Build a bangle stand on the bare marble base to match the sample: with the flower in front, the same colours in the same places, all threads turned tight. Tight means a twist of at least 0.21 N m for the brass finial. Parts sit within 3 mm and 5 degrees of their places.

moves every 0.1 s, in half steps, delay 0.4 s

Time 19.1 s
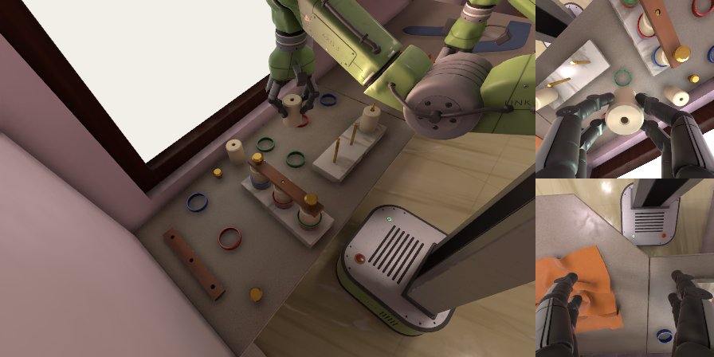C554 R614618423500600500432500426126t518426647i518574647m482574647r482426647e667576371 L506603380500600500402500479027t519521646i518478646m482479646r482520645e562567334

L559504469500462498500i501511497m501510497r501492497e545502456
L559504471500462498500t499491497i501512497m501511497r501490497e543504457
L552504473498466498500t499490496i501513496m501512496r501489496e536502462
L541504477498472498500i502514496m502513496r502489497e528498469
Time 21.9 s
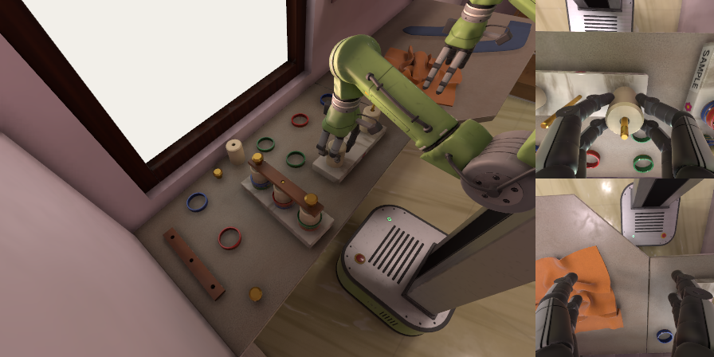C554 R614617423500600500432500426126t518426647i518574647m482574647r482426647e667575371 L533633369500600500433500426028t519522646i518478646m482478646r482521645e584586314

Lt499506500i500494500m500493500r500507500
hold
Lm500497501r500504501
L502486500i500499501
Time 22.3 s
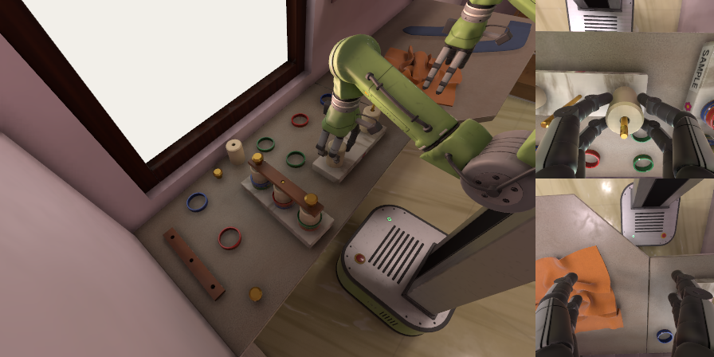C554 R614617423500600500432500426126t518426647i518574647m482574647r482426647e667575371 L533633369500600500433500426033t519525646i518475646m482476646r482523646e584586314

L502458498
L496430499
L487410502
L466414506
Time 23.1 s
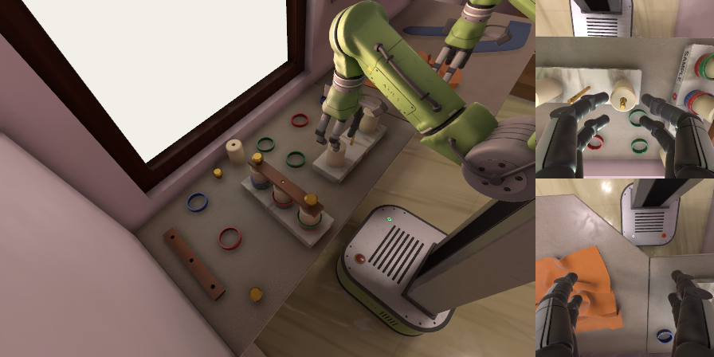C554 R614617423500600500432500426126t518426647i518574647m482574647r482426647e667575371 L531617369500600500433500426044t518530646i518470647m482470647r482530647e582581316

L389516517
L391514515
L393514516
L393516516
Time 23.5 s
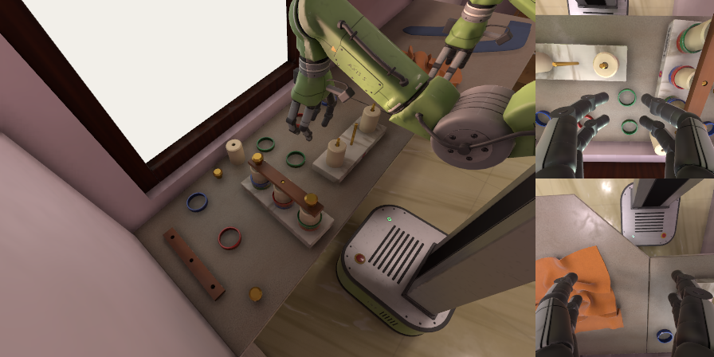C554 R614617423500600500432500426126t518426647i518574647m482574647r482426647e667575371 L513613372501600499433500426044t518530646i518470647m482470647r482530647e571575326

L393520516
L395522516
L395524516
L409530515
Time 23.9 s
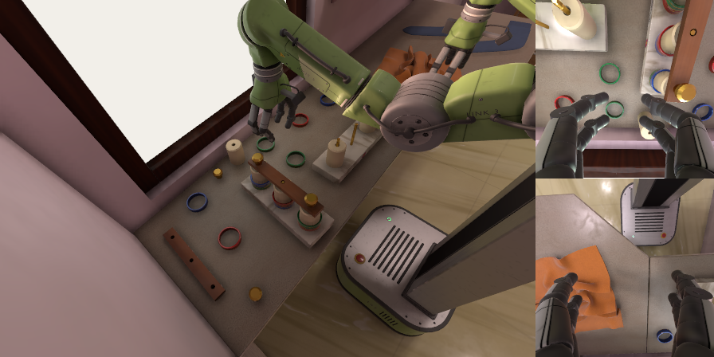C554 R614617423500600500432500426126t518426647i518574647m482574647r482426647e667575371 L490616376502600499433500426044t518530646i518470647m482470647r482530647e554575337

L439542510503500505500
L471540504
L492522500
Le502470498
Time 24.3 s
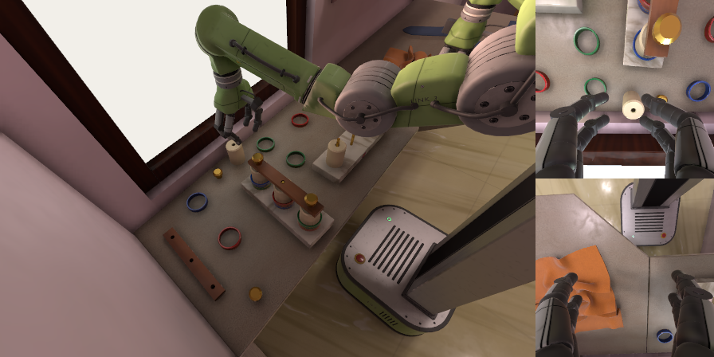C554 R614617423500600500432500426126t518426647i518574647m482574647r482426647e667575371 L468621380502600499433500426044t518530646i518470647m482470647r482530647e536573344

L502500500
hold
L502506502
L502520500
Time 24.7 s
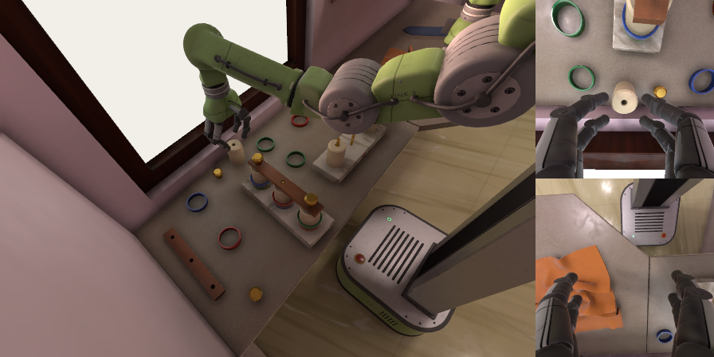C554 R614617423500600500432500426126t518426647i518574647m482574647r482426647e668575371 L462627381501600500433500426044t518530646i518470647m482470647r482530647e530573346

L502534500
L502540500
L502538500
L502534498
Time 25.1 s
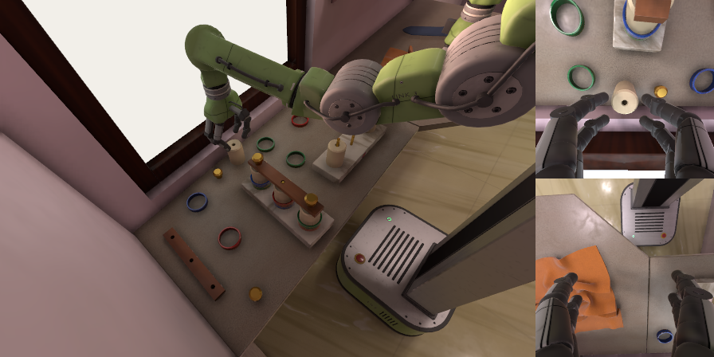C554 R614618423500600500432500426126t518426647i518574647m482574647r482426647e667575371 L462629381500600500433500426044t518530646i518470647m482470647r482530647e530573346

L502526498t500496501i500506500m500506500r500495500
L502514498
Lt500496500r500495500
Lt500494500i500505500m500505500r500495500
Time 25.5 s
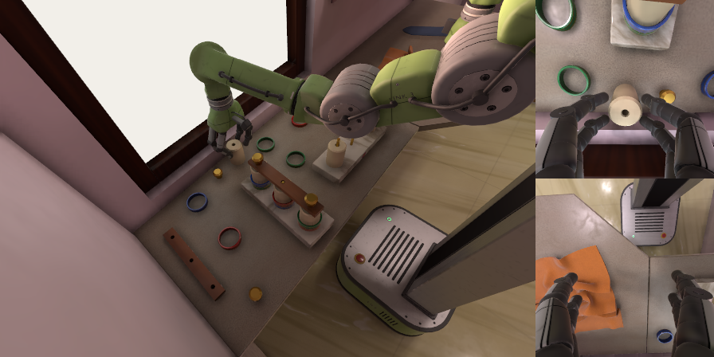C554 R614617423500600500432500426126t518426647i518574647m482574647r482426647e667575371 L462637381500600500433500426044t518530646i518470647m482470647r482530647e531575346

L502498500t500497499i500504499m500504499r500497499
Lt500489497i500516495m500516495r500485496
Lt500483494i500525490m500525490r500476491
L504486499t500486495i500521492m500520492r500480493
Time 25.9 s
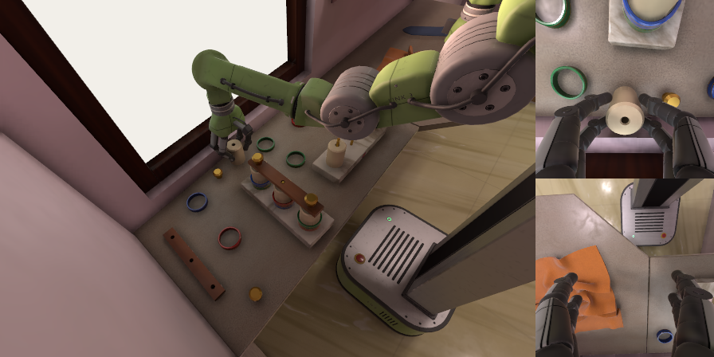C554 R614617423500600500432500426126t518426647i518574647m482574647r482426647e667575371 L462640381500600500433500426035t518526647i518475647m482475647r482526647e531576346

L512460500t500488496i500517494m500516494r500483494
L533442500500494500500t500490496i500514495m500513495r500486495
L560440504500486500500
L587450505500476500500t500489496i500515495m500514495r500485495
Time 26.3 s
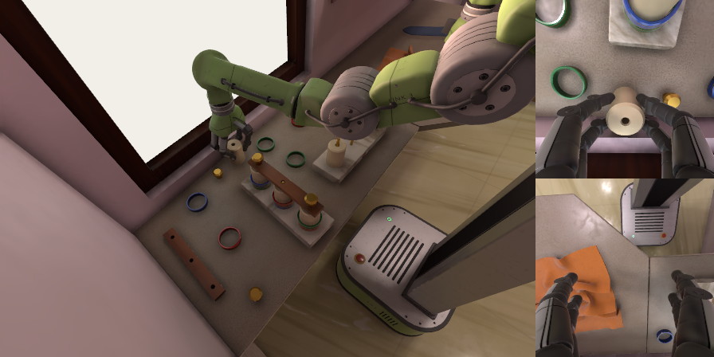C554 R614617423500600500432500426126t518426647i518574647m482574647r482426647e667575371 L462640381500600500433500426027t518522646i518479646m482480646r482522646e531576346

L597458505500468500500t500488496i500517494m500516494r500483494
L601464505498464498500i500519493m500517493r500482493
L601468505498462498500m500517494
L599468505500462498500i500518494
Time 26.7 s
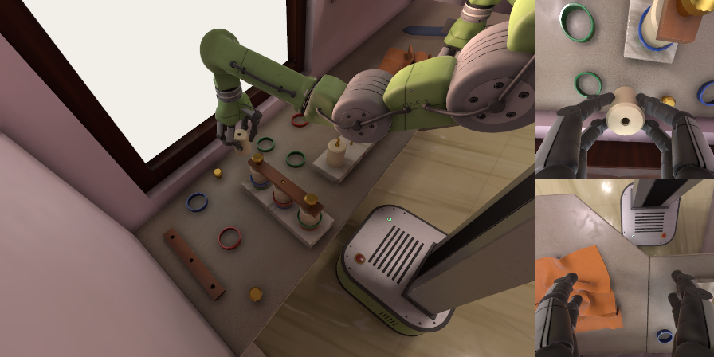C554 R614617423500600500432500426126t518426647i518574647m482574647r482426647e667575371 L470629381499600500438500422027t519522646i518479646m482480646r482522646e536577344

L599468505500462498500
L599468505501462496500
L599468505499462496500
L601468505498462498500
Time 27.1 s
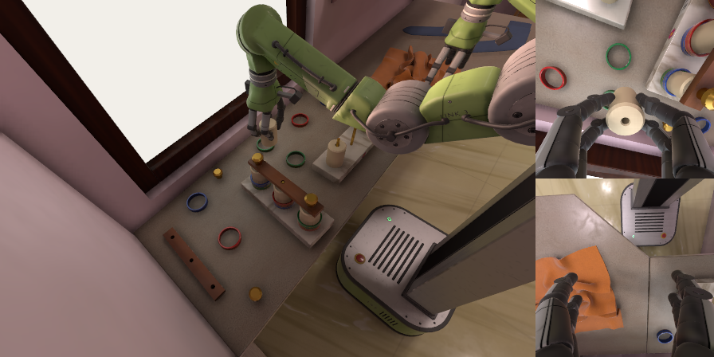C554 R614618423500600500432500426126t518426647i518574647m482574647r482426647e667575371 L491622382498600500460499408027t519522646i518479646m482480645r482521646e550581340

L601468505498462498500m500516494r500483494
L599468505500462498500
L599468505500462498500
L599470505500464498500
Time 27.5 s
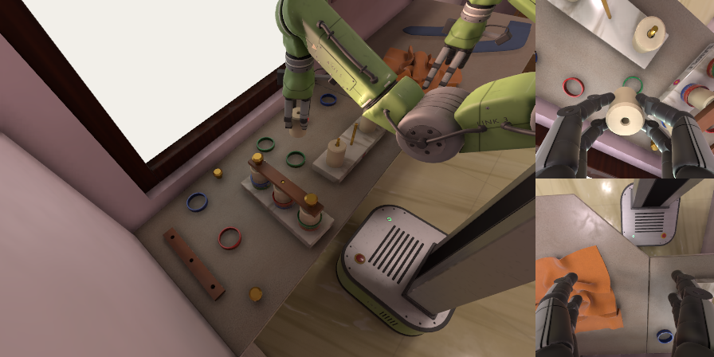C554 R614617423500600500432500426126t518426647i518574647m482574647r482426647e667575371 L511615383499600500486500401027t519522646i518479646m482480646r482521646e563581335

L599472505501464496500
Re500502500 L587486505501470496500e519466463
L562508504498480498500e512486472
L536520501e505504485
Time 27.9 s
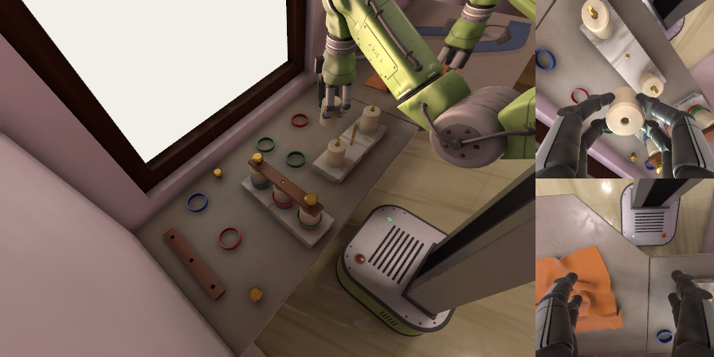C554 R614617423500600500432500426126t518426647i518574647m482574647r482426647e667575371 L531608384498600500513500401027t519522646i518479646m482480646r482521646e572575327

L514516501500496498500e503510493
Lt499490497i501515495m501513496r501486496
Lt499492497i501512496m501510497r501489496
Li501512496m501510497r501489496
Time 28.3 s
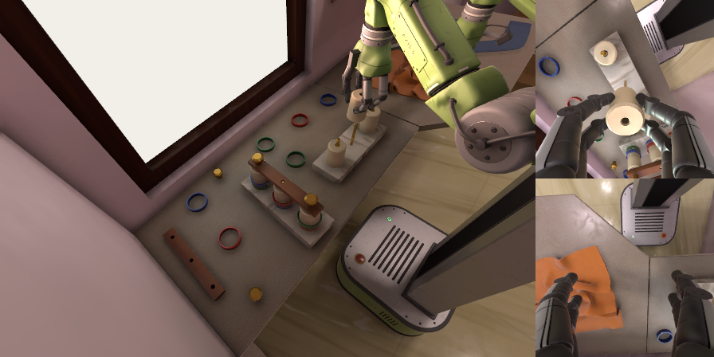C554 R614617423500600500432500426126t518426647i518574647m482574647r482426647e667575371 L547607385499600499530500405027t519522646i518479646m482480646r482521646e577570319

L500506498i501512496m501510497r501489496
L500522500i501512496m501511496r501488496
L500540500t500491497i501514495m501512496r501487496
L500552500t500490497i501514495m501513496r501486496
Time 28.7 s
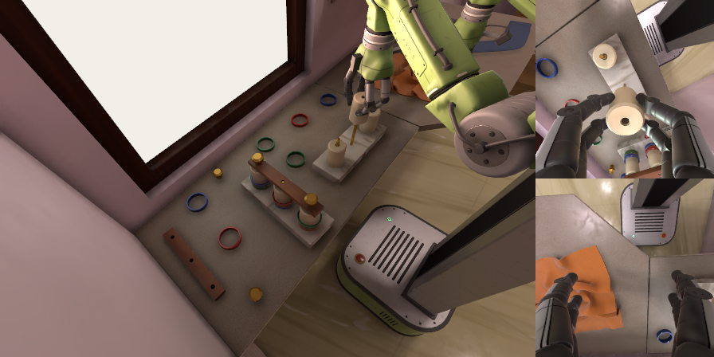C554 R614617423500600500432500426126t518426647i518574647m482574647r482426647e667576371 L548609385500600500531500405027t519522646i518479646m482480646r482522646e577571319

L500564500i501515495m501513496r501486496
L500580500t499488496i501517494m501515495r501484494
L500580498t499487496i501519493m501517494r501482494
L500560498t499486495i501521492m501519493r501480492
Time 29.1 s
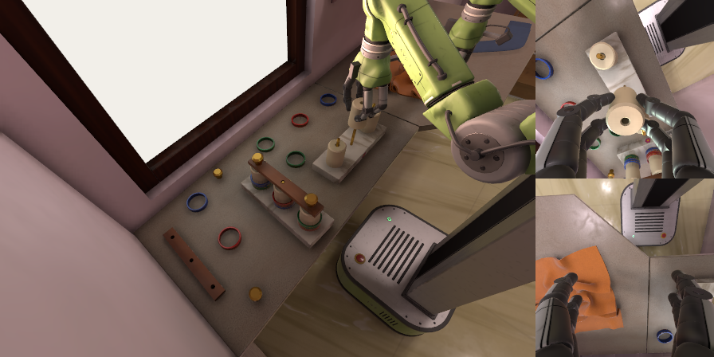C554 R614617423500600500432500426126t518426647i518574647m482574647r482426647e667576371 L548614385500600500531500405027t519522646i518479646m482480646r482522646e577574318

L500534500i501520492m501518493r501481493
L500514498t500487495i501520492m501518493r501482493
L500504498t500493498i501511497m501510497r501490497
L500498500t500499500i500501500m500501500r500499500
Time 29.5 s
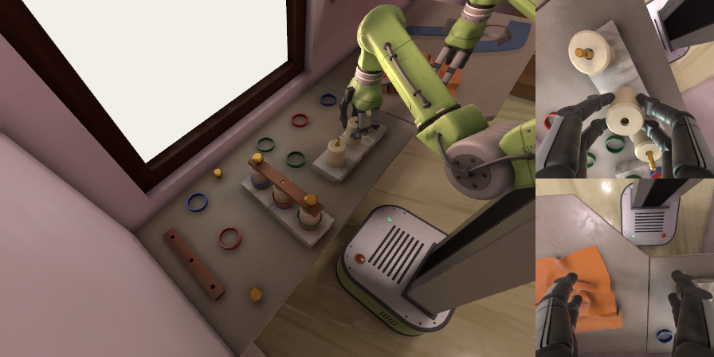C554 R614617423500600500432500426126t518426647i518574647m482574647r482426647e667576371 L547630385500600499531499405027t518522646i518479646m482480646r482521646e578583317

Lt500501500i500499500m500499500r500501500
Lt500501500i500499500m500498500r500501500
Lt500502500i500498500m500498500r500502500
Lt500503500i500498500m500498500r500502500
Lt499506500i500494500m500493500r500506500
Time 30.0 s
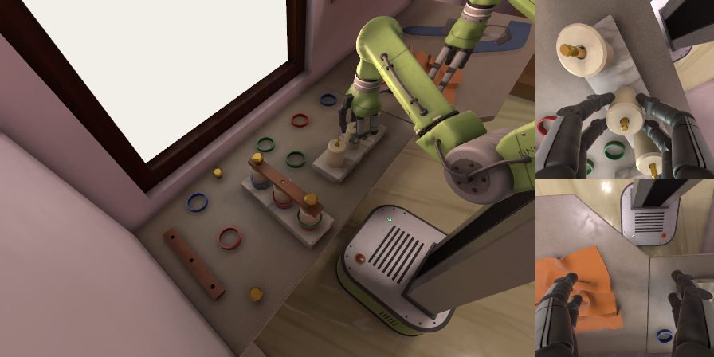C554 R614617423500600500432500426126t518426647i518574647m482574647r482426647e667576371 L547633385500600500531500405028t519522646i518478646m482479646r482522646e578585316

Lt499506500i500493500m500493500r500507500
Lt500503500i500495500r500505500
L500498498t500501500
L500476498t500506500i500494500m500493500r500506500
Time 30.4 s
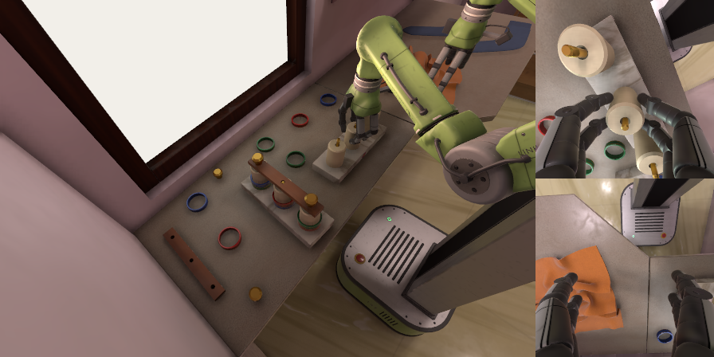C554 R614617423500600500432500426126t518426647i518574647m482574647r482426647e667576371 L547633385500600500531500405033t519525646i518476646m482477646r482524646e578585316

L500450500i500494500
L498428500
L494418501500502498500
L469436504500508498500
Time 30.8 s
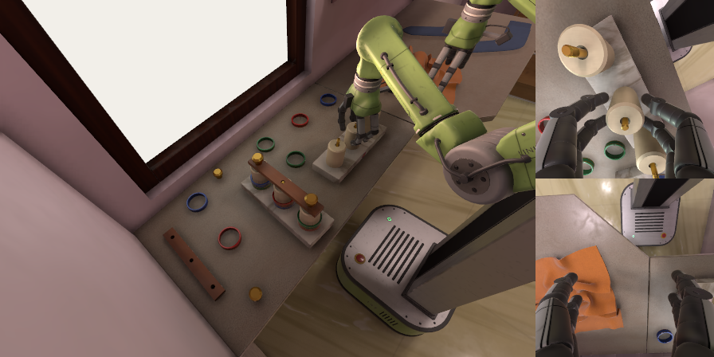C554 R614617423500600500432500426126t518426647i518574647m482574647r482426647e667576371 L547633385500600500531500405044t518530646i518470646m482470646r482530646e578585316

Re500502500 L435466508498514500500e484466538
L412498511498520500500e475484544
Re500494500 L402518513500522500500e468498547
L399532515500524502500e460508547
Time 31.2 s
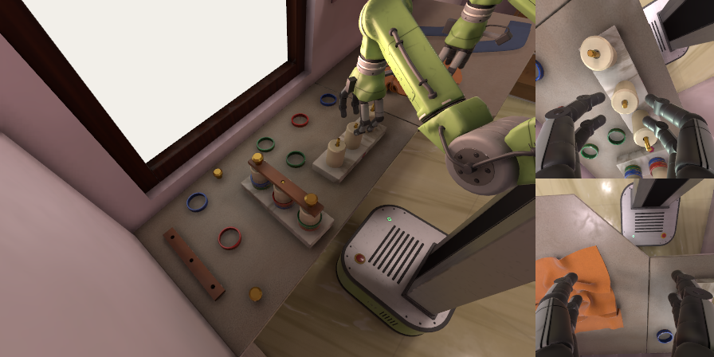C554 R614617423500600500432500426126t518426647i518574647m482574647r482426647e667576371 L547619385500600500531500405055t518536646i518465646m482464646r482535646e577580318

L400534513500526502500e456506546
L400534513502526502500e451506543
L400532513502526502500
L400534513502526502500
